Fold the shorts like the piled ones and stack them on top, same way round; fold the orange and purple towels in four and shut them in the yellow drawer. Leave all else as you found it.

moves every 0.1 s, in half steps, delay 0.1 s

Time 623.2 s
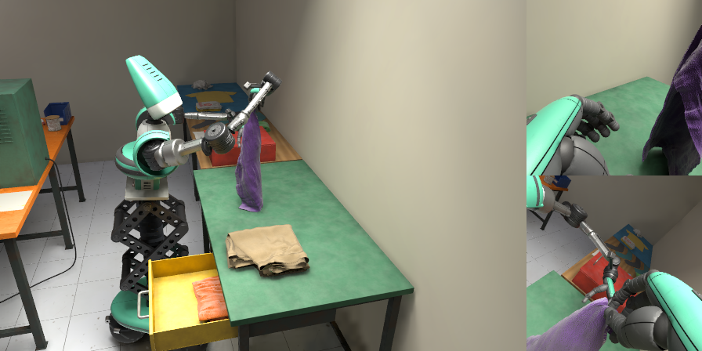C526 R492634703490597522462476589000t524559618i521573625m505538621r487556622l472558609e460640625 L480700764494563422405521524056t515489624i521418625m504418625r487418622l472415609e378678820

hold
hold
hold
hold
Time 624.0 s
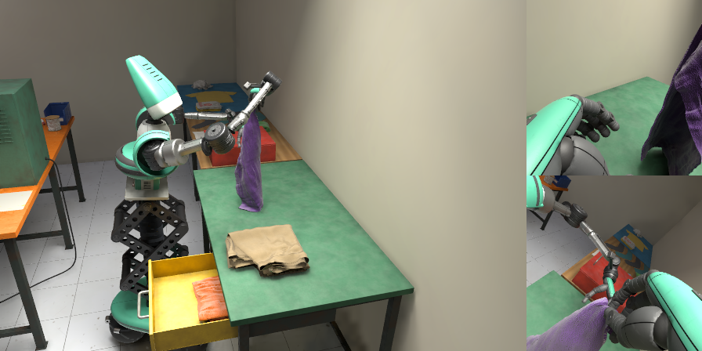C526 R492634703490597522462476589000t524559618i521573625m505538621r487556622l472558609e460640625 L480700764494563422405521524056t515489624i521418625m504418625r487418622l472415609e378678820

R500490497504502502500 L505520490496494504500t500502500i500498500m500498500r500498500l500498500
R502486496507502504500 L506530486493492507500m500498500r500498500
R502482496510502505500 L509534486490490507500
R502482496511502503500 L510536485490488507500i500499500
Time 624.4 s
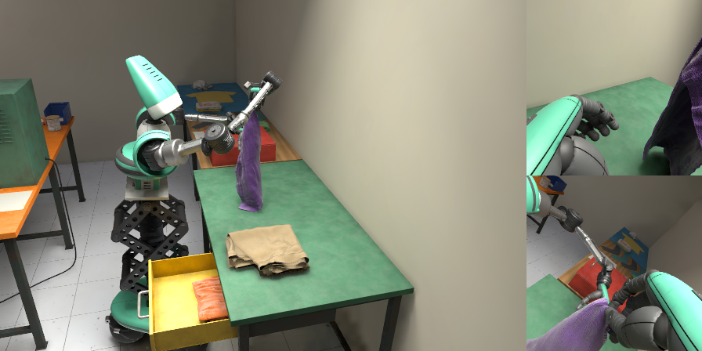C526 R492631702488596527463470588000t524559618i521573625m505538621r487556622l472558609e460640624 L482706761496558419403518518059t515490624i521416625m504416625r487416622l472413609e378680820

R500482494511504503500 L510536485490486507500
R500482494510504505500 L509536483490486507500
R500482494508502503500 L509536483491488508500
R500482497508502503500 L509536483491488508500
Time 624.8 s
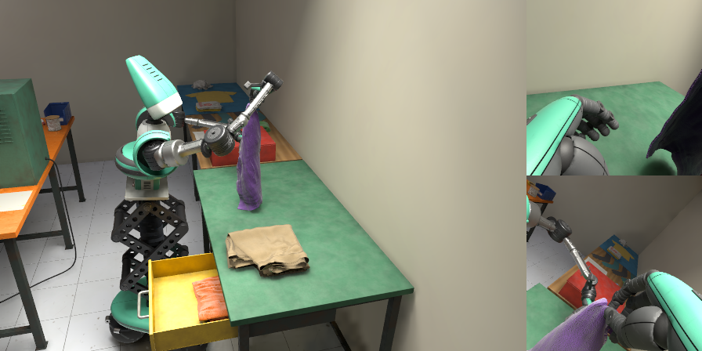C526 R492628701487593534466463587000t524559618i521573625m505539621r487556622l472558609e460641622 L484713757500552415401513508059t515490624i521416625m504416625r487416622l472413609e379684819

R500482497510504505500 L510538485490488507500
R500482494510504505500 L510538485490488507500
R500482494511502503500 L510536485490488507500
R502484496511502503500 L509536483490488507500
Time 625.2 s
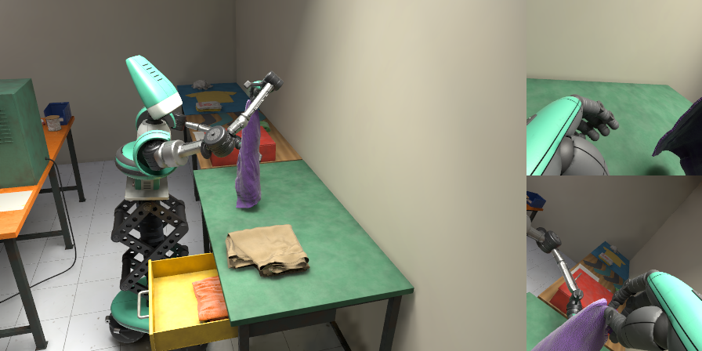C526 R493624701485590541469456584000t524559618i521573625m505539621r487556622l472558609e459642621 L487721754505545411400508498060t515490624i521416625m504416625r487416622l472413609e380688818

R502484496510502505500 L509536483491488508500
R499482496510502505500 L509536483491488508500
R499482496508504503500e504512499 L508534485491488505500
R500488497507504502500e506514500 L506528486493490504500
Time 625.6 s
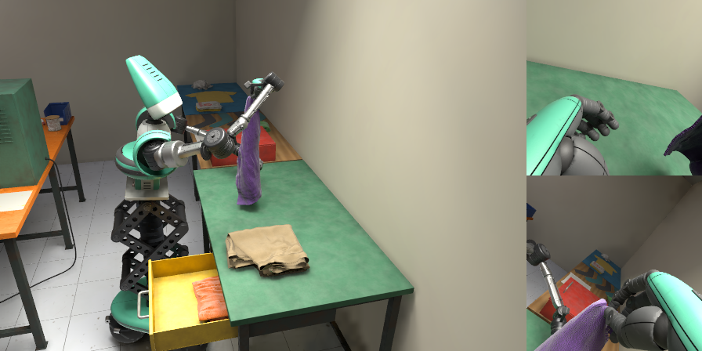C526 R493620700484586548472449582000t524559618i521573625m505539621r487556622l472558609e460644620 L489729750511539409401502489060t515490624i521416625m504416625r487416622l472413609e381693816

R500492497506502503500e503504497 L506520492496492504500
L503510497497496503500e500510494
R499496499 Le497508497
hold
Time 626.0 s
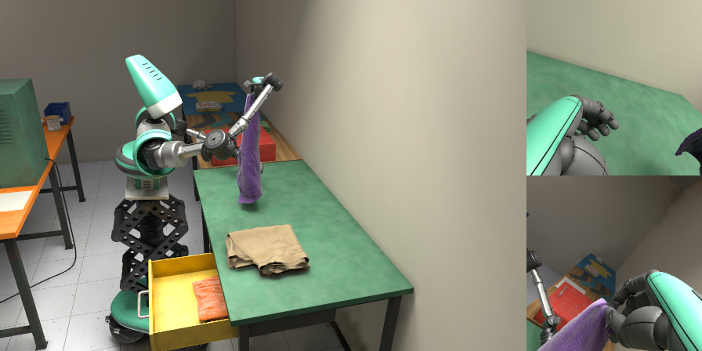C526 R493619700483585550474447581000t524559618i521573625m505539621r487556622l472558609e460645619 L490732749513537408401500486060t515490624i521416625m504416625r487416622l472413609e381695815

hold
hold
hold
hold
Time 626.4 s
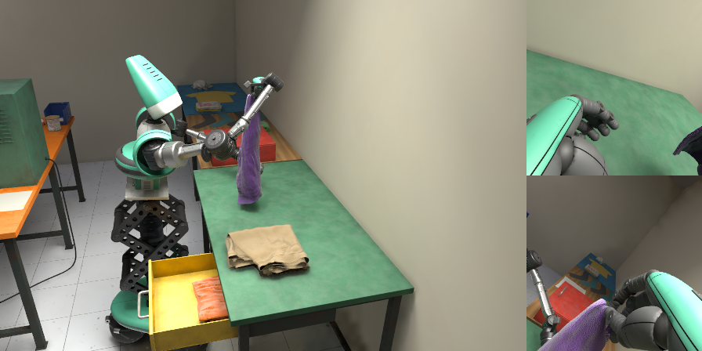C526 R493619700483585550474447581000t524559618i521573625m505539621r487556622l472558609e460645619 L490732749513537408401500485060t515490624i521416625m504416625r487416622l472413609e381695815

hold
hold
hold
hold
hold
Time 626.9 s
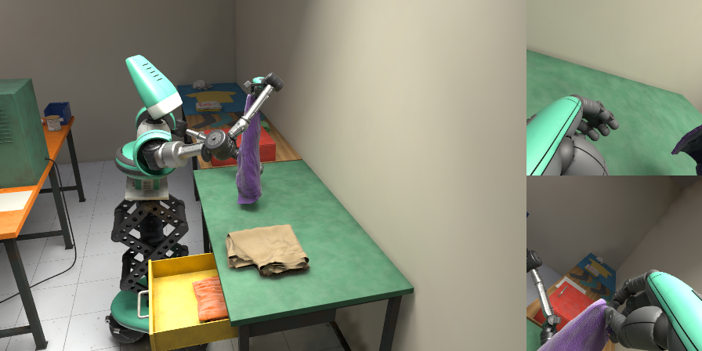C526 R493619700483585550474447581000t524559618i521573625m505539621r487556622l472558609e460645619 L490732749513537408401500485060t515490624i521416625m504416625r487416622l472413609e381695815

hold
hold
hold
hold
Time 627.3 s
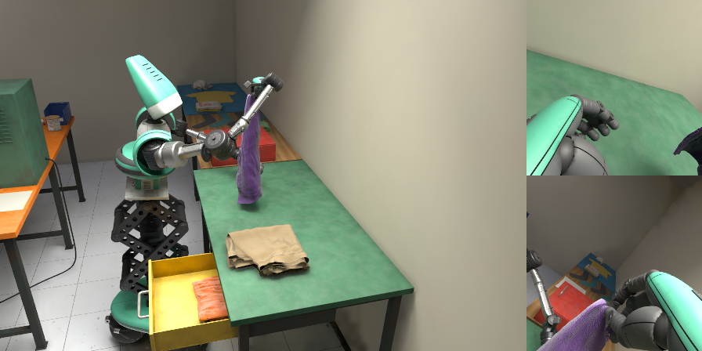C526 R493619700483585550474447581000t524559618i521573625m505539621r487556622l472558609e460645619 L490732749513537408401500485060t515490624i521416625m504416625r487416622l472413609e381695815

hold
L500498486
L504494472
L506492459
L506492451
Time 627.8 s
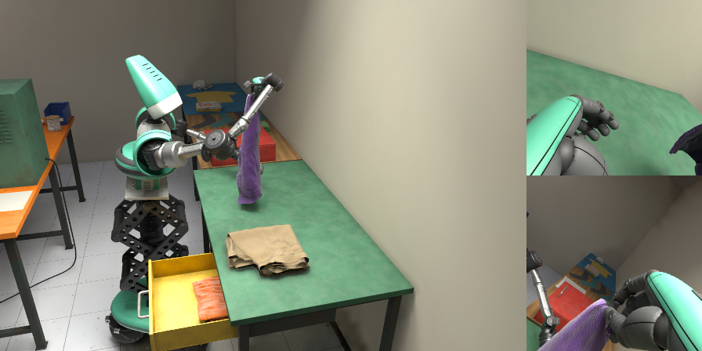C526 R493619700483585550474447581000t524559618i521573625m505539621r487556622l472558609e460645619 L491731746513537408401500485060t515490624i521416625m504416625r487416622l472413609e383695814

L507492446
L507490449
L506492459
L504496472
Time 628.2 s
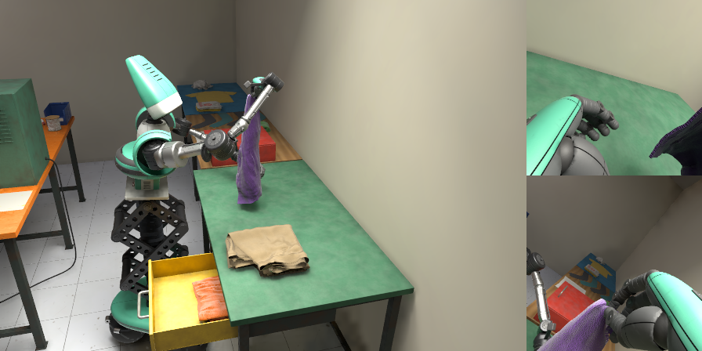C526 R493619700483585550474447581000t524559618i521573625m505539621r487556622l472558609e460645619 L492729735513537408401500486060t515490624i521416625m504416625r487416622l472413609e389693813

L500498486
hold
hold
hold
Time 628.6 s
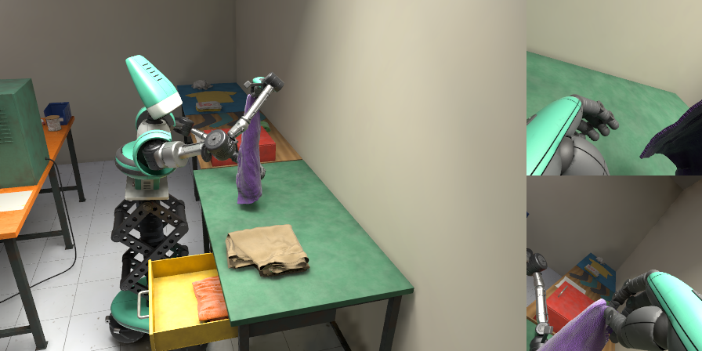C526 R493619700483585550474447581000t524559618i521573625m505539621r487556622l472558609e460645619 L492729732513537408401500486060t515490624i521416625m504416625r487416622l472413609e390692813

hold
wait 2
L502498490
L502498479
L505496468
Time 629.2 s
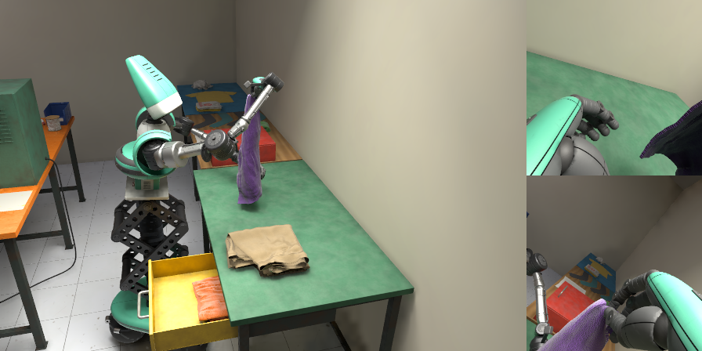C526 R493619700483585550474447581000t524559618i521573625m505539621r487556622l472558609e460645619 L493729731514537408401500485060t515490624i521416625m504416625r487416622l472413609e392691813

L507496463
L505496462
L506496459
L507496461
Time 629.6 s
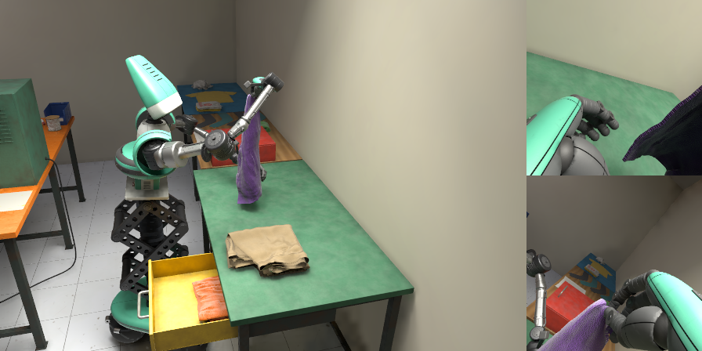C526 R493619700483585550474447581000t524559618i521573625m505539621r487556622l472558609e460645619 L494728723513537408401500486060t515490624i521416625m504416625r487416622l472413609e399687811

L507496463
L504498472
L502498482
L500500489
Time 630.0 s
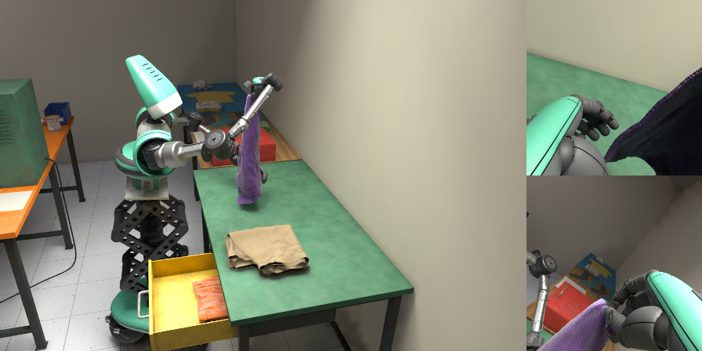C526 R493619700483585550474447581000t524559618i521573625m505539621r487556622l472558609e460645619 L495728716513537408401500486060t515490624i521416625m504416625r487416622l472413609e405683809

hold
L500500500
hold
hold
hold
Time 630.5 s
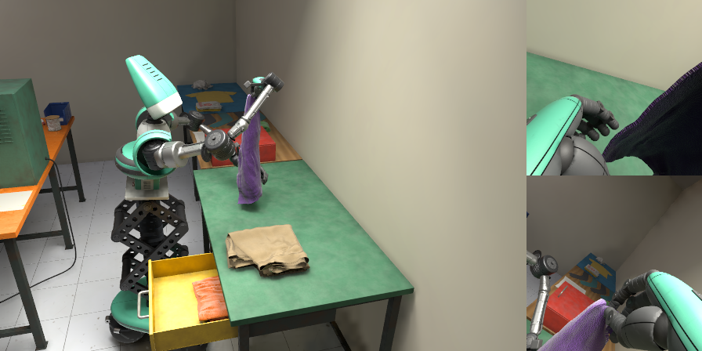C526 R493619700483585550474447581000t524559618i521573625m505539621r487556622l472558609e460645619 L495728715513537408401500486060t515490624i521416625m504416625r487416622l472413609e406683809

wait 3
Lt500497500i500503500m500503500r500503500l500503500
L501498499t500495500i500505500m500505500r500505500l500505500
Lr500505500
L501500499t500496500i500505500m500505500r500505500l500504500
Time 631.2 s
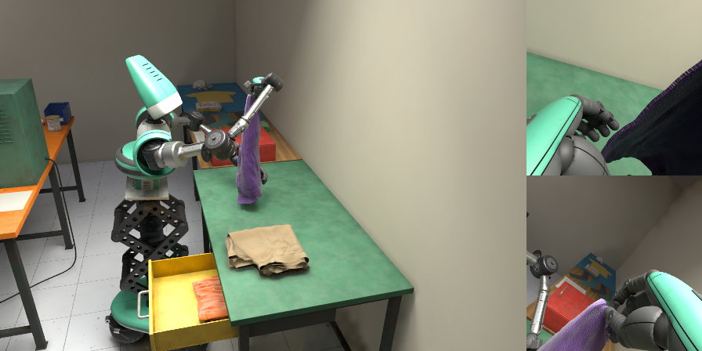C526 R493619700483585550474447581000t524559618i521573625m505539621r487556622l472558609e460645619 L495728715513537408401500486053t515487625i521419625m504419625r487419622l472417609e406682808

L501500499t500496500i500505500m500505500r500505500l500505500
Lt500496500i500505500m500505500r500505500
L501498499t500496500i500505500m500505500r500505500l500505500
Lt500496500i500505500m500505500r500505500l500505500
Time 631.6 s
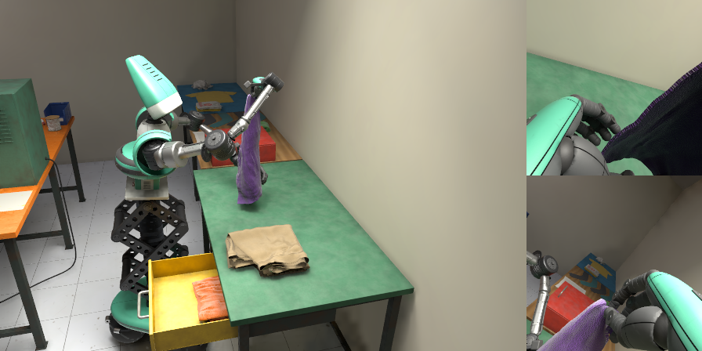C526 R493619700483585550474447581000t524559618i521573625m505539621r487556622l472558609e460645619 L496728714513537408401500486041t516482625i521426625m504426625r487426622l472423609e407682808

L501500499t499496500i500505500m500505500r500505500l500505500
Lt499496500i500505500m500505500r500505500l500505500
Lt500495500i500505500m500505500r500505500l500505500
Lt500495500i500505500m500505500r500505500l500505500
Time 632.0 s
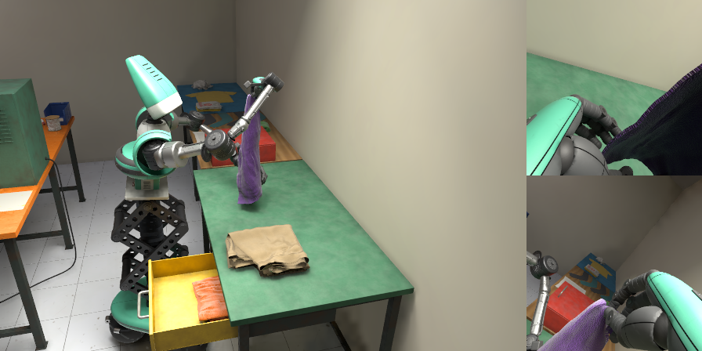C526 R493619700483585550474447581000t524559618i521573625m505539621r487556622l472558609e460645619 L496728714513537408401500486032t515478625i521431626m504431625r487431622l472429609e407683808

Lt500495500i500506500m500505500r500505500l500505500
Lt500495500i500506500m500505500r500505500l500505500
Lt500495500i500506500m500505500r500505500l500506500
Lt500495500i500506500m500505500r500505500l501506500
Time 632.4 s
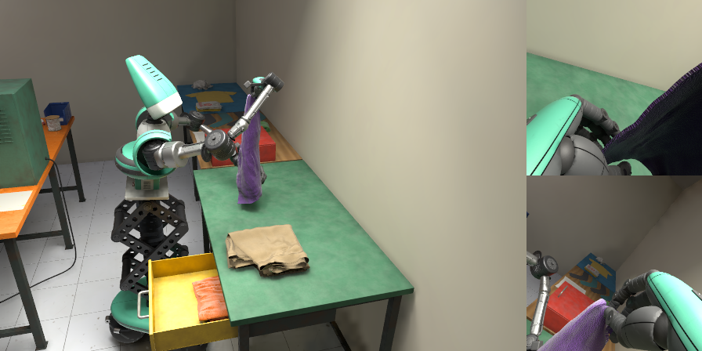C526 R493619700483585550474447581000t524559618i521573625m505539621r487556622l472558609e460645619 L496728714513537408401500486020t515472625i521438626m504438625r487437622l472435609e407683808

Lt500495500i500506500m500505500r500505500l501506500
Lt500495500i500506500m500505500r500505500l500506500
Lt500494500i500506500m500505500r500505500l500505500
Lt500494500i500506500m500505500r500505500l500505500
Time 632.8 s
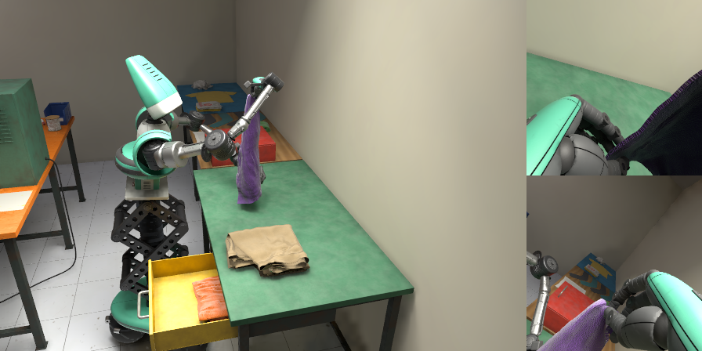C526 R493619700483585550474447581000t524559618i521573625m505539621r487556622l472558609e460645619 L496728714513537408401500486007t515466625i521445626m504444625r487443622l472443609e407683808

Lt500494500i500507499m500505500r500505500l500506500
Lt500493499i500506498m500505500r500505500l500506500
Lt500492499m500506500r500506500
Lt500490497i499506498m500503499
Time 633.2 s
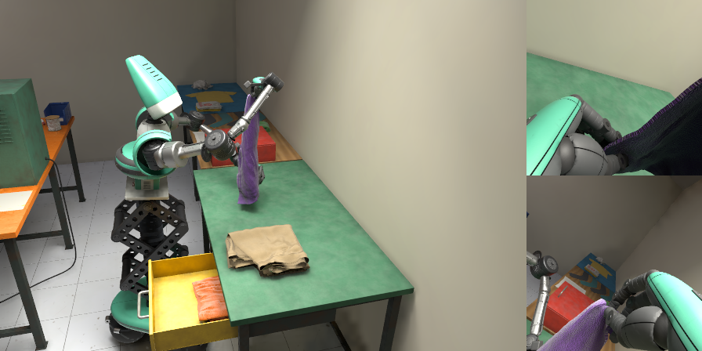C526 R493619700483585550474447581000t524559618i521573625m505539621r487556622l472558609e460645619 L496728714513537408401500486001t515464626i522448626m504448626r487450622l472450610e407683808

Lt502475491i498514495m500506496
Lt504463482i497522490m501510493
Lt505459478i497524488m501511493
Lt505460479m501511494
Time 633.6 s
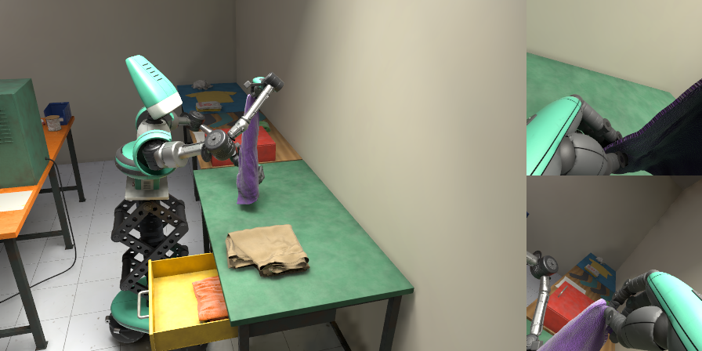C526 R493619700483585550474447581000t524559618i521573625m505539621r487556622l472558609e460645619 L496728714513537408401500486000t515462625i522448626m504449625r487453622l472451609e407683808

hold
hold
hold
hold
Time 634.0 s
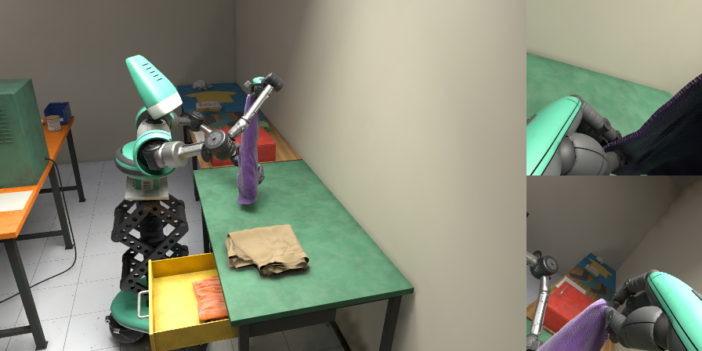C526 R493619700483585550474447581000t524559618i521573625m505539621r487556622l472558609e460645619 L496728714513537408401500486000t515461625i521447626m501450625r487453622l472451609e407683808

hold
hold
hold
hold
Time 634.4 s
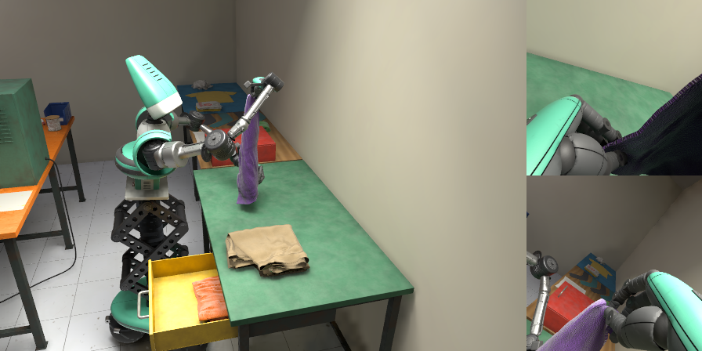C526 R493619700483585550474447581000t524559618i521573625m505539621r487556622l472558609e460645619 L496728714513537408401500486000t515461625i521447626m501450625r487453622l472451609e407683808

hold
L494494514
R500498497 L486486529500498500500
R499498496 L480480546
R497500494 L477476554500498500500
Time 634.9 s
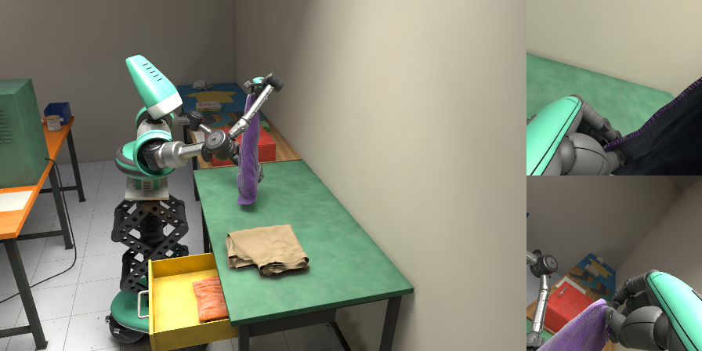C526 R493619700483585550474447581000t524559618i521573625m505539621r487556622l472558609e460645619 L494726718514537408401500485000t515461625i521447626m501450625r487453622l472451609e402681811

R497500494 L474476557500498500500
R496500493 L476474556500498500500
R496502493 L474472554500498500500
R496502490 L474470554500498500500
